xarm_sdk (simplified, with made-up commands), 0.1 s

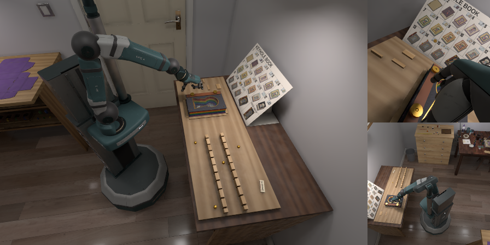R 271 437 119, -15 14 -98, 69 72 0, 72, tips 15 -12 123, 15 105 124, 6 44 77. Base. Camera 755 -225 811, -41 48 -77, 78 63 -2
arm.set_servo_cartesian([270.6, 437.1, 119.3, 180.0, -11.7, 136.3])
arm.set_gripper_position(634)
arm.move_thumb(14.8, -12.2, 122.9)
arm.move_index(15.4, 104.9, 123.8)
arm.move_middle(6.2, 43.9, 76.8)
base.move(0.0, 0.0, 0.0)

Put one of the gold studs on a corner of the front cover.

arm.set_servo_cartesian([270.5, 437.1, 119.3, 180.0, -11.7, 136.3])
arm.set_gripper_position(636)
arm.move_thumb(14.9, -12.4, 123.3)
arm.move_index(15.5, 104.8, 123.8)
arm.move_middle(6.3, 43.5, 74.5)
